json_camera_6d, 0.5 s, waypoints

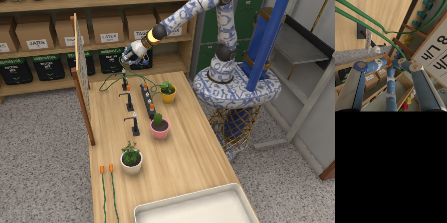R -227 -268 1324, -77 45 45, -64 -52 -57, 12, tips 0 -19 146, 9 5 145, -10 5 145. Base. Camera 953, 5 -70 -71
{"arm": {"position": [-0.227, -0.268, 1.324], "rotation": [0.024, 0.728, -0.685, -0.640, -0.516, -0.570], "gripper": 0.012, "thumb": [0.000, -0.019, 0.146], "index": [0.009, 0.005, 0.145], "middle": [-0.010, 0.005, 0.145]}, "base": [0.000, 0.000, 0.000]}

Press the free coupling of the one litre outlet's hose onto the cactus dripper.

{"arm": {"position": [-0.230, -0.266, 1.327], "rotation": [0.024, 0.728, -0.686, -0.637, -0.517, -0.571], "gripper": 0.000, "thumb": [0.000, -0.019, 0.146], "index": [0.003, 0.003, 0.141], "middle": [-0.004, 0.003, 0.142]}, "base": [0.000, 0.000, -0.001]}
